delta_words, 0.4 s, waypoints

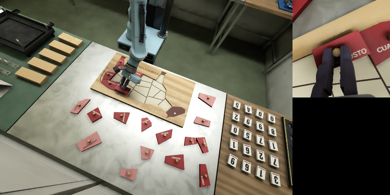R -64 633 417, -39 74 -55, -81 0 58, 10. Base. Camera 697, 9 87 48, 99 -10 0

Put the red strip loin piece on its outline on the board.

R down 6 close 10
